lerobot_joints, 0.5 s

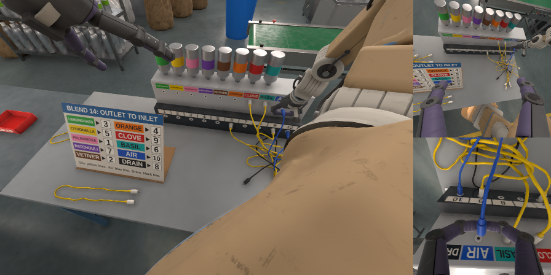R joints -19 118 -52 110 -6 -13 67, 211 -660 187, 24 -29 -93, 79 62 1, 8, tips 0 -14 128, 0 11 129. L joints 138 -10 -105 71 -35 41 -120, 366 -166 555, 11 -57 -81, -82 -51 25, 126, tips 0 75 146, 0 -74 147. Torso joints 663. Base. Head -45 52. Camera 67 -57 706, 43 -43 -79, -71 -71 0
{"right_j1.pos": -19.4, "right_j2.pos": 118.2, "right_j3.pos": -51.7, "right_j4.pos": 110.1, "right_j5.pos": -5.8, "right_j6.pos": -13.5, "right_j7.pos": 67.3, "right_grip.pos": 7, "right_thumb_x.pos": 0.0, "right_thumb_y.pos": -13.5, "right_thumb_z.pos": 128.5, "right_index_x.pos": 0.0, "right_index_y.pos": 11.5, "right_index_z.pos": 129.1, "left_j1.pos": 138.0, "left_j2.pos": -10.2, "left_j3.pos": -105.0, "left_j4.pos": 70.6, "left_j5.pos": -35.4, "left_j6.pos": 41.4, "left_j7.pos": -119.9, "left_grip.pos": 100, "left_thumb_x.pos": 0.0, "left_thumb_y.pos": 74.5, "left_thumb_z.pos": 146.0, "left_index_x.pos": 0.0, "left_index_y.pos": -74.1, "left_index_z.pos": 146.5, "t1.pos": 663.4, "forward.pos": 0.0, "left.pos": 0.0, "turn_left.pos": 0.0, "pan.pos": -45.0, "tilt.pos": 52.1}

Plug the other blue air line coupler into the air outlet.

{"right_j1.pos": -22.5, "right_j2.pos": 113.2, "right_j3.pos": -43.9, "right_j4.pos": 100.8, "right_j5.pos": -12.0, "right_j6.pos": -9.5, "right_j7.pos": 68.6, "right_grip.pos": 0, "right_thumb_x.pos": 0.0, "right_thumb_y.pos": -1.5, "right_thumb_z.pos": 121.5, "right_index_x.pos": 0.0, "right_index_y.pos": -8.5, "right_index_z.pos": 116.1, "left_j1.pos": 138.0, "left_j2.pos": -10.0, "left_j3.pos": -104.9, "left_j4.pos": 71.0, "left_j5.pos": -35.4, "left_j6.pos": 41.3, "left_j7.pos": -119.8, "left_grip.pos": 100, "left_thumb_x.pos": 0.0, "left_thumb_y.pos": 74.5, "left_thumb_z.pos": 146.0, "left_index_x.pos": 0.0, "left_index_y.pos": -74.1, "left_index_z.pos": 146.5, "t1.pos": 663.4, "forward.pos": 0.1, "left.pos": -0.1, "turn_left.pos": 0.0, "pan.pos": -45.0, "tilt.pos": 52.1}
